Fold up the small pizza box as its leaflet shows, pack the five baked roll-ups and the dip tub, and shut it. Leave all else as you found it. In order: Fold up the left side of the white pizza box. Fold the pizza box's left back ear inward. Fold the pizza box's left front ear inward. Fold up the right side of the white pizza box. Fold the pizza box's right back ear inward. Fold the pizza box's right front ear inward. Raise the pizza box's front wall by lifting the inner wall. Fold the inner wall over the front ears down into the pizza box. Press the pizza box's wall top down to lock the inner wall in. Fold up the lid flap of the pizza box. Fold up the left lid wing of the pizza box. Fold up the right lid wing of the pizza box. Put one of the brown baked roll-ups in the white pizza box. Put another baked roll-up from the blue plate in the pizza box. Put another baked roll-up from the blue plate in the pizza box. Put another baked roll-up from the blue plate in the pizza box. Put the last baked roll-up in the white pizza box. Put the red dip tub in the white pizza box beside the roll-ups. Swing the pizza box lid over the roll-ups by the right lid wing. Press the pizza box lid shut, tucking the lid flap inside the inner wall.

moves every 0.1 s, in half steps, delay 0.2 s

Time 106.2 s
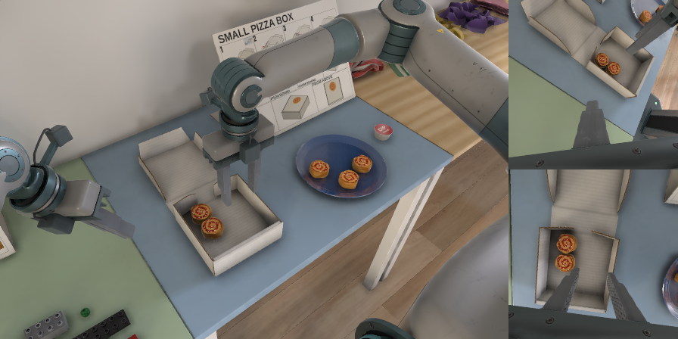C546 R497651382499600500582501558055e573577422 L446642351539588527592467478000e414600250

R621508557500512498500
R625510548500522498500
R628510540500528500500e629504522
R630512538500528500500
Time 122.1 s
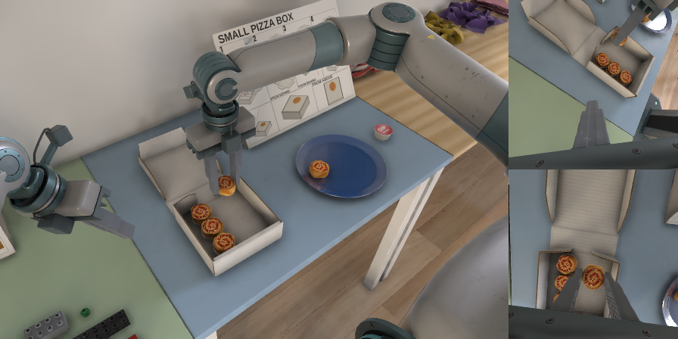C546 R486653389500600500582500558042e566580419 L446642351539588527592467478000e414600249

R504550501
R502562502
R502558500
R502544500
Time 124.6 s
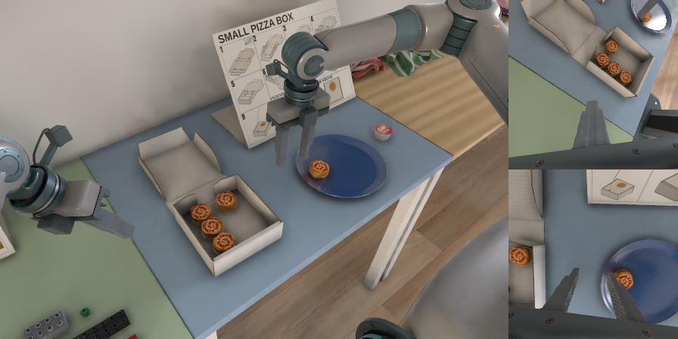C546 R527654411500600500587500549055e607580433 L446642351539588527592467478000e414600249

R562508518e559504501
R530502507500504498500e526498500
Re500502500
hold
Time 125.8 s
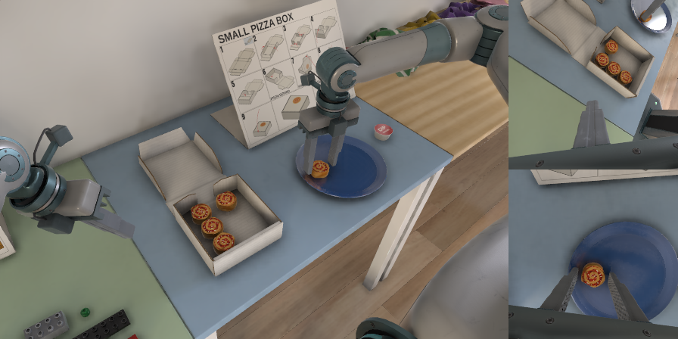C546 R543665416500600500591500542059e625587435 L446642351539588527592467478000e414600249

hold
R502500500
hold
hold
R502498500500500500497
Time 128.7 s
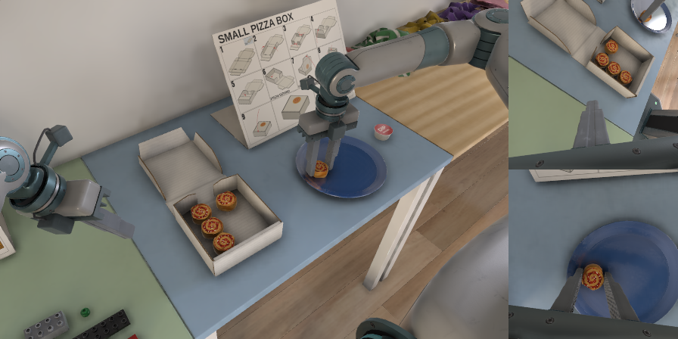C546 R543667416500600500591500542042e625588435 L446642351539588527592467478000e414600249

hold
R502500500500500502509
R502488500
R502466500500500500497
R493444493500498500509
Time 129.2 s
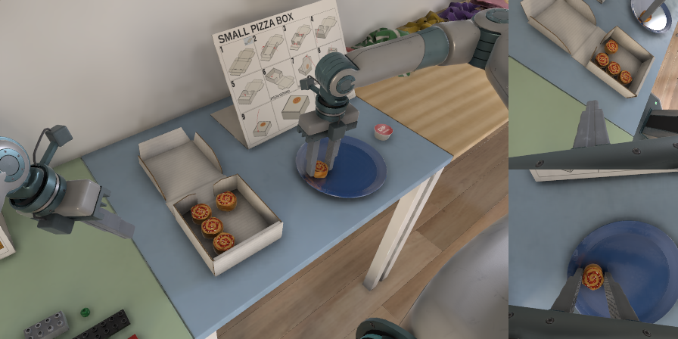C546 R543667416500600500591500542041e625588435 L446642351539588527592467478000e414600249

R472430478500496500500e463456496
R449436458500492500500
R423454440500488500500
R409476428500486500500
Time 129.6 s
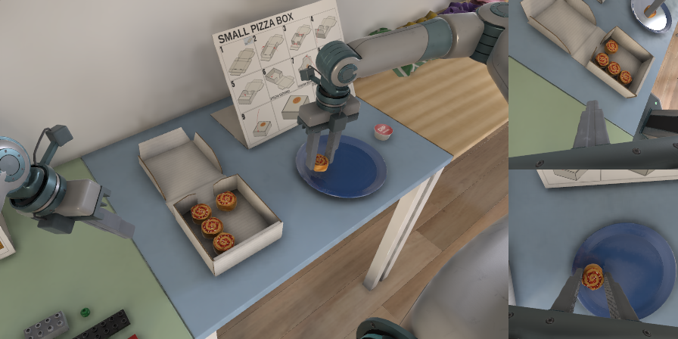C546 R541659415499600500590500543042e624584434 L446642351538588527592467478000e414600249

R401484425500484500500
R400488423500484500500e377490477
R400490421500484502500e380490471
R398494423500488502500e381494465
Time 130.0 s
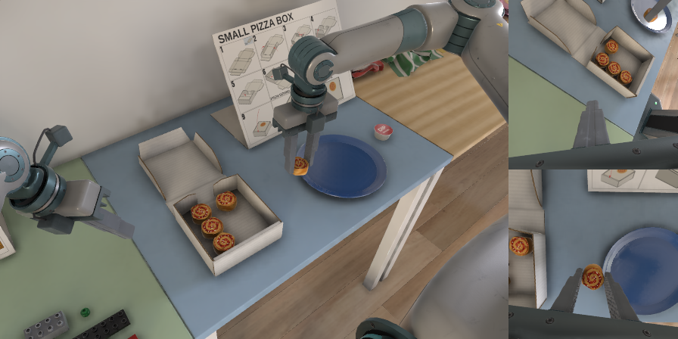C546 R525653403500600500586500551042e605579433 L446642351539588527592467478000e414600249

R398500423e384500460
R403504429
R412506435
R433506452
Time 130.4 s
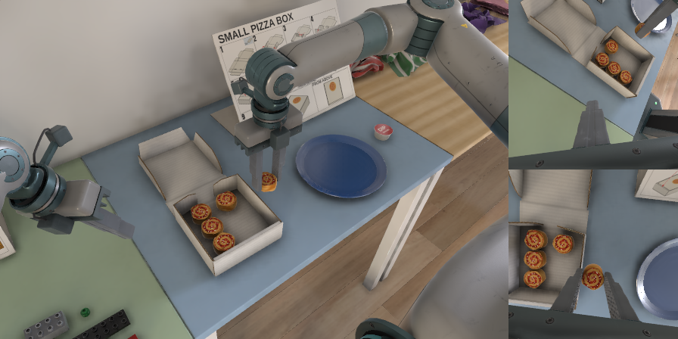C546 R507652389501600500582499557042e582577426 L446642351538588527592467478000e414600249

R463502472
hold
hold
hold
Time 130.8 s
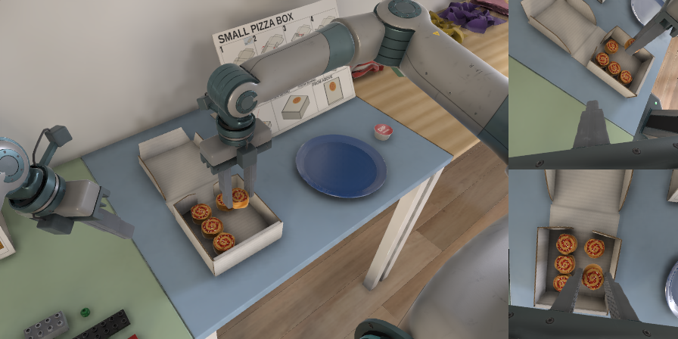C546 R493653380501600500582499557042e568579420 L446642350539588527592467478000e414600249

hold
R504522499
R504546501498498500500
R504564501
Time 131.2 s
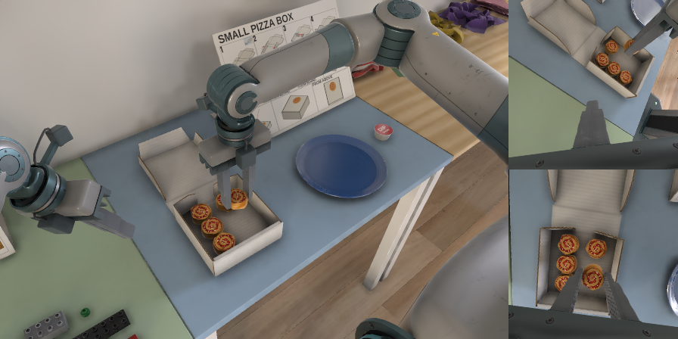C546 R493653380500600500582500557042e568579420 L446642351539588527592467478000e414600249

R504562501
R504550499
R502532498e498516500
R502516500
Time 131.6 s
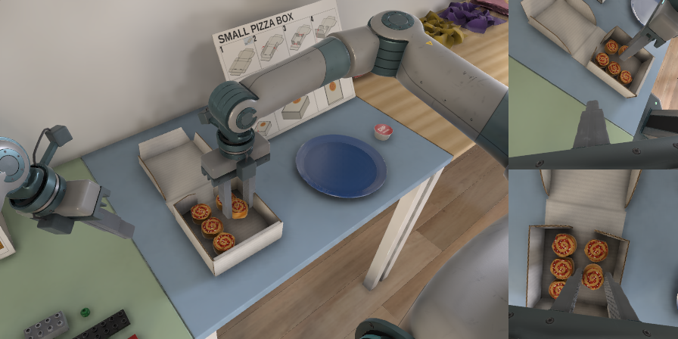C546 R493663380500600499582500558042e568585421 L446642351539588527592467478000e414600249

hold
hold
R502496500500500500513
R502486500
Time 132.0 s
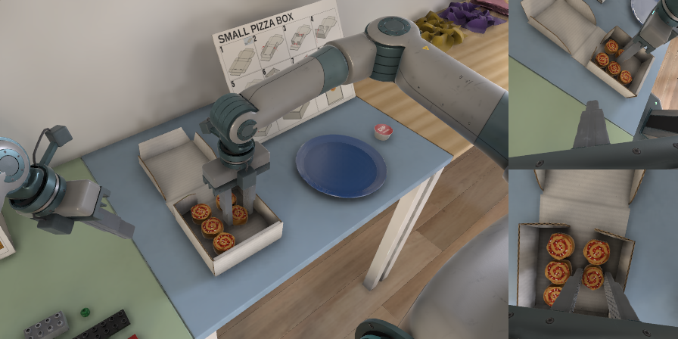C546 R493667380500600499582500558042e568587421 L446642350539588527592467478000e414600249

R502454500
R506422501
R525412514
R550424532
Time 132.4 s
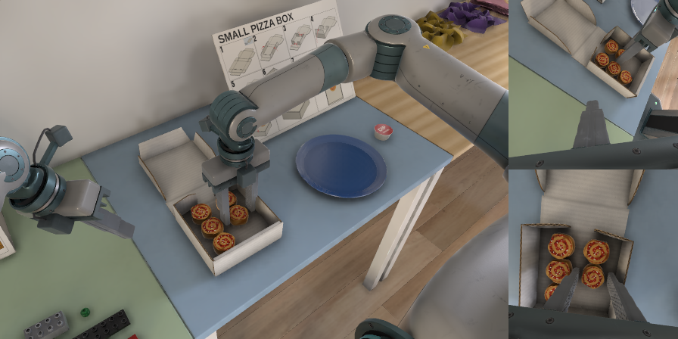C546 R493665380500600499582500558055e568586420 L446642351539588527592467478000e414600249

R578456554
R596482565e602488542
R607500572
R610504575
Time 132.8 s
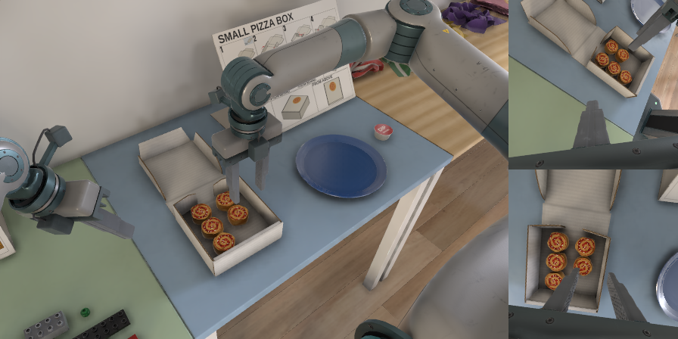C546 R500651385500600500581501558055e577578424 L446642350539588527592467478000e414600249

R608506576
R608506578
R608506578
R608506578e624510512
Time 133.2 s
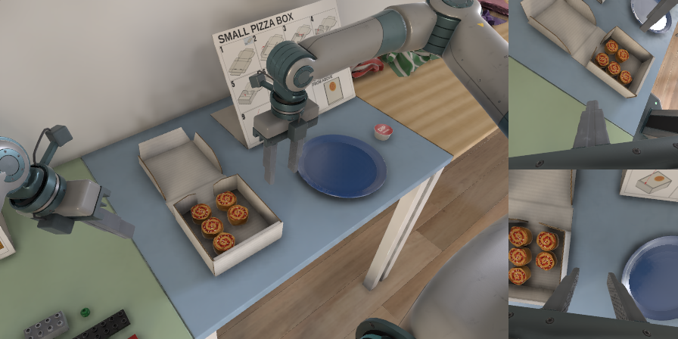C546 R519652399499600499581501558055e599579431 L446642351539588527592467478000e414600249

R606508578e618508505
R606508578
R606508578
R606506578
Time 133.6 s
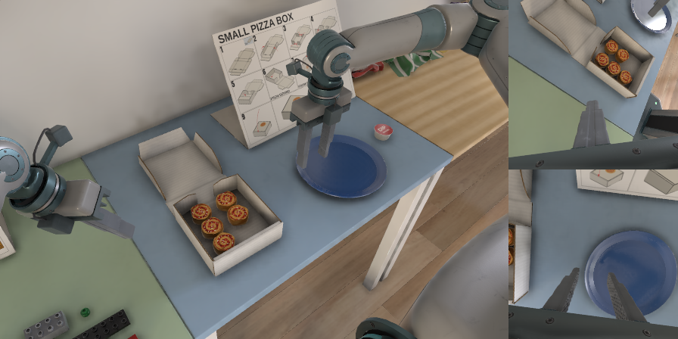C546 R538653413499600499581501558055e621581434 L446642351539588527592467478000e414600249

R606506578
R606506578e602510477
R606508578
R606508578
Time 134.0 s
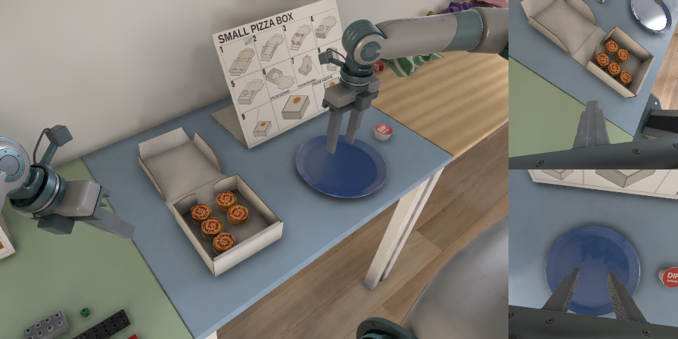C546 R557655427499600499581501558055e643584432 L446642351539588527592467478000e414600249

R606506578
R604506576
R596506569e563510474
R583506560e553504475
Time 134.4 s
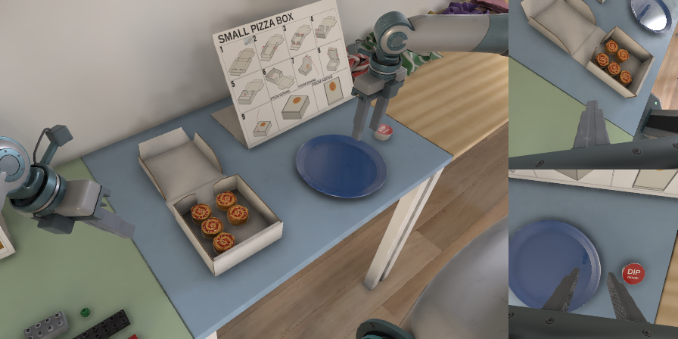C546 R576656442500600499581501558055e661587427 L446642351539588527592467478000e414601249

R553504538
hold
R505496503
hold
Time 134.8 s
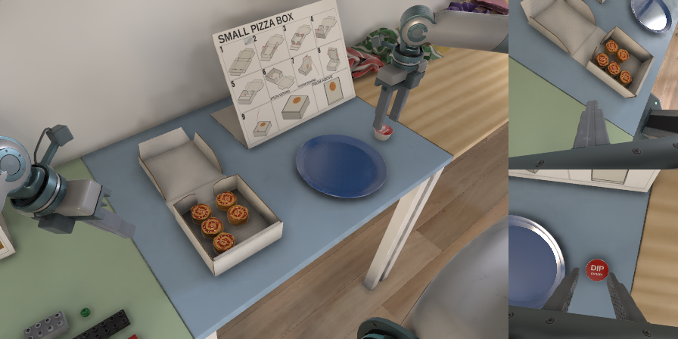C546 R591658453499600499582501558055e671588422 L446642351538588527592467478000e414600249

hold
R500520500502502500507
R498540502
R498550502
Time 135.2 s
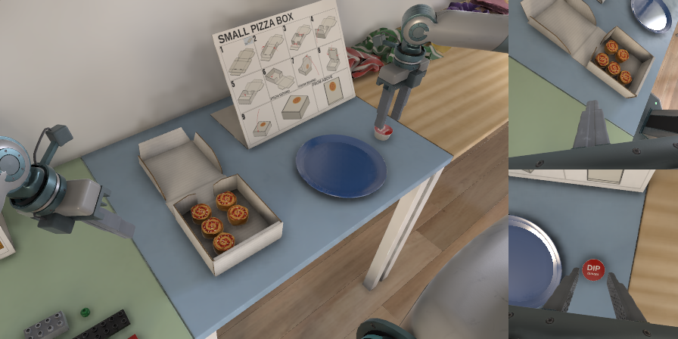C546 R592658454500600499582500558055e671588422 L446642351538588527592467478000e414600249

R500542500
R500528500502500502500
R502518498
hold
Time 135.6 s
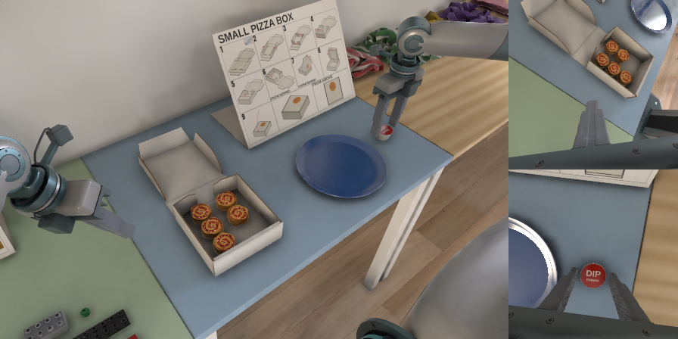C546 R592665454500600500582500557062e670591423 L446642351538588527592467478000e414600249

hold
hold
R502500500500500500485
hold
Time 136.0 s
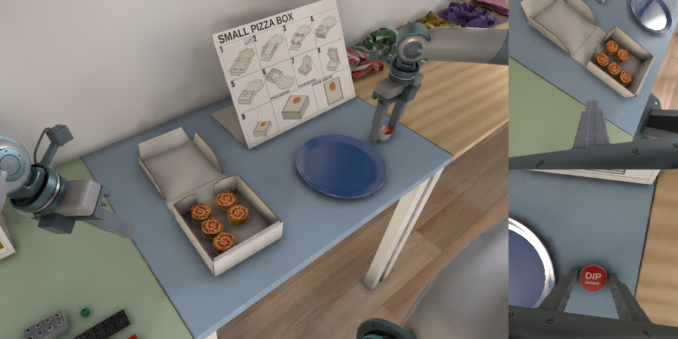C546 R592668454500600501582500557062e671592423 L446642351538588527592467478000e414600249

hold
R500498498500500500496
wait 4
R502474498
R497450496
